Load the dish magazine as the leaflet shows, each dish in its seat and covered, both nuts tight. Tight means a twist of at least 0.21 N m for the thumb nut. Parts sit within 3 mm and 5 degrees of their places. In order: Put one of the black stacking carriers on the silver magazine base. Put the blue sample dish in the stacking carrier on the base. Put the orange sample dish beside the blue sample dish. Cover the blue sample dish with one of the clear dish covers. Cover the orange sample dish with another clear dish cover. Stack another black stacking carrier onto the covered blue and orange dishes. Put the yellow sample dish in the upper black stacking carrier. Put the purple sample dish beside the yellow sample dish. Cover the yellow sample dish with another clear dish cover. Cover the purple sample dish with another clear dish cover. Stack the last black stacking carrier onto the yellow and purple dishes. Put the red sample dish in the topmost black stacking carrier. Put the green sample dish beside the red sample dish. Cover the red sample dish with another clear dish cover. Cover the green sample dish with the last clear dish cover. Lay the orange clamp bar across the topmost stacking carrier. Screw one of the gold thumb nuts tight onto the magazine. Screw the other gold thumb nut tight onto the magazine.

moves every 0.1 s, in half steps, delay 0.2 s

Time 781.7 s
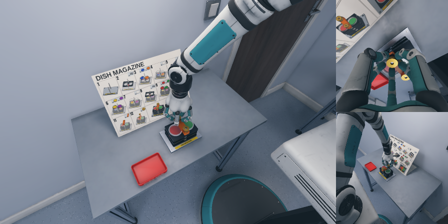C551 R512644355500600500553500415033t500476646i523493646m514520646r486520647l477493647e569503323

hold
hold
Ri500499500
Rt500503500i497501500m498497500r503497500l504501500
R504498498500504500500t500505500i496501500m498496500r503496500l505501500
R504498498500506500500m498496500r503496500
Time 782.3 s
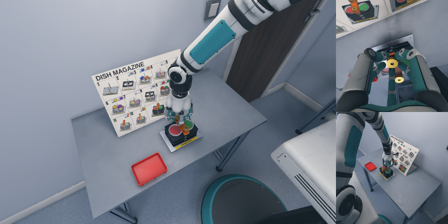C551 R512644356500600500572500430033t500476646i523492646m514520646r486520647l477493647e569503324

R502496500500514502500t500505500i496501500m497496500r503495500l505501500
R502496500500548502500t500499500i500500501m497496500r502497500l505502500
R502498500500584500500t500501500i499500500m500499500r501498499l501500500
R502498498500598500500t500505497i493503496m496495496r505493495l508502496
R502500500500600500500t500511495i486505492m491489492r509487491l514504491
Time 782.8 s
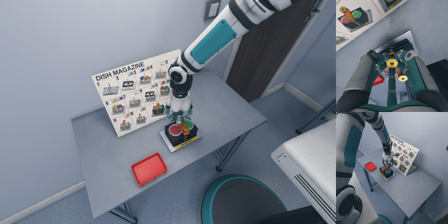C551 R512644355500600500550500413024t500479647i521493647m512516647r488516648l481495648e570502324

R504498500500602500500t500514493i482506489m488486489r511484489l519505488
R504496500500602500500l518504489
R504496498500600500500
R504496498500600500500i483505491
R504496498500602500500m489487491r511486490
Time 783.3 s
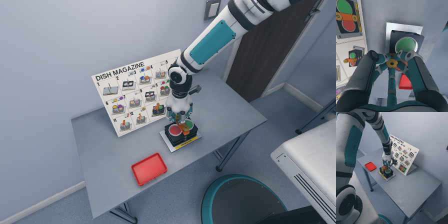C551 R512645356500600500457500410021t500482646i519494646m512514646r489514646l482496646e569503324

R504496498500602500500
R504496498500602500500
R504496498500602500500
R504496498500600502500
R504496498500600502500
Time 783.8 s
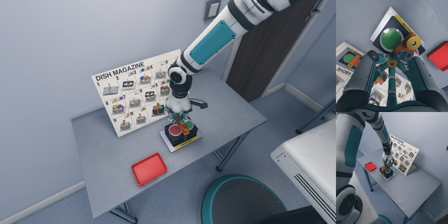C551 R512645356500600500403500475021t500482646i519494646m512514646r489514646l482496646e569503324

R502496498498602500500
R502496498498602500500m488487491l518502490
R502496498500600500500
R502496498500600500500
R502496498500602502500
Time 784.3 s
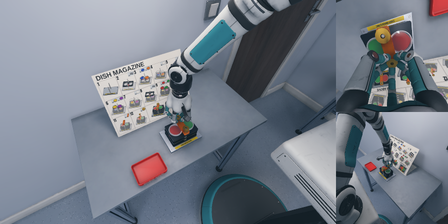C551 R513645356500600500431500572021t500482646i519494646m512514646r490514646l482496646e569503324

R502496498500602502500
R502496498500602500500
R502496498500602500500
R502496498500600502500
R502496498500600502500t500512493m486488490l518500490
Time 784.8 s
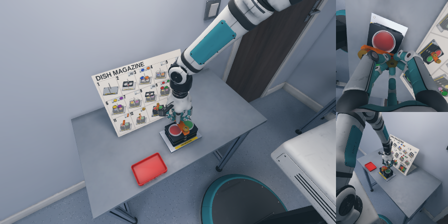C551 R513645356500600500520500598021t500482646i519494646m513514646r490515646l482497646e569503324

R500496498500602500500
R500496500500602500500i484508490m484490490r507484490l518497490
R500496500500602500500i485510490m482491490r506483490
R502496500500604502500i486511491m481493490r504482490l519495491
R504496498500604500500i489511493m479494490r502479490l518499491
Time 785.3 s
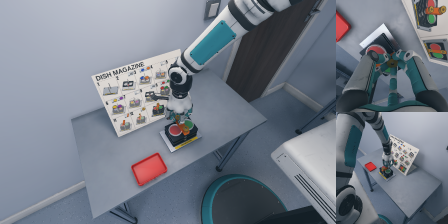C551 R513645355500600500587500549022t500482646i517491646m516512646r494517646l482498646e569503324

R504496498500576500500i491514493r499477490l519497491
R504496498500534500500i492517493m483491490r497477490
R504496498500510500500i493518493r495476490l520494490
hold
Ri492517493m485491491r497477491l519496491
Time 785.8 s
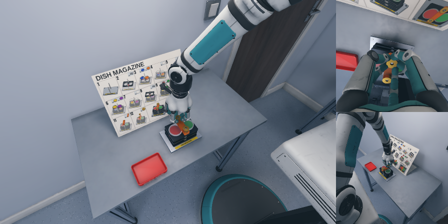C551 R512645356500600500598500479021t500482646i514489645m513513646r497518645l482498646e569503324

Rt500506497i495505497m493496496r500489496l509499496
Rt500500499i499500500m500500501r501500500l500501500
R502496498t500499500i501500500m500501500r499500500l499500500
R502496498500500500500m500501500r499500500l499499500
Rt500499500m499501499r498500500
R504496500t500499500i501501500m500501500r498500500l499498500
R504488498t500494500i506500500m502505500r494504500l495497500
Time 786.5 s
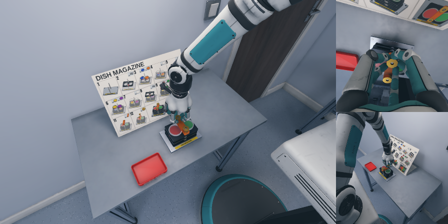C551 R512644355500600500598500478025t500480646i516487645m515514647r498520646l480498646e569503324

R503476496t500493500i510501500m503508500r490506500l494496500
R509456489i511503500m502507500r489503500l495496500
R515434478500502500500i506503501r492500500l497496500
R522422465
R525418459t500499501r498499501
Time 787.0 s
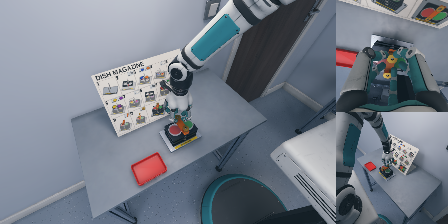C551 R513639354500600500598500478038t500473646i524489645m517521646r489524646l475494646e572499322

R524430461500500500500
R519450472
R510472485
hold
R504498498
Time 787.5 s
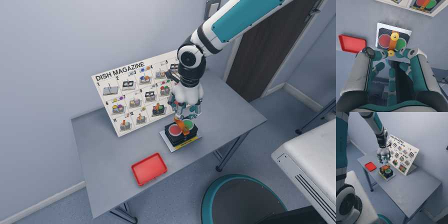C551 R518621345499600500597501477040t500472647i526491646m517522646r484523647l474492646e584486313

hold
hold
hold
hold
R502498500
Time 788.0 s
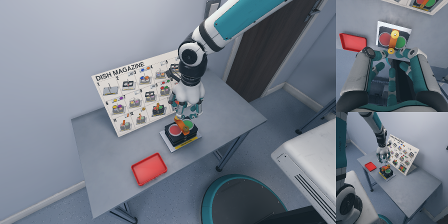C551 R519619344500600500597500477040t500472647i526491646m517522646r484523647l474492646e585485312

hold
hold
hold
hold
hold
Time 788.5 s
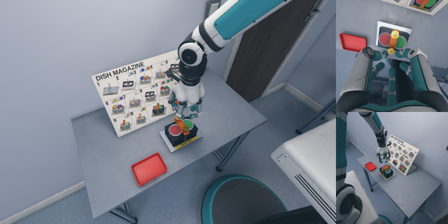C551 R518619344500600500597500477040t500472647i526491646m517522646r484523647l474492646e585485312

done
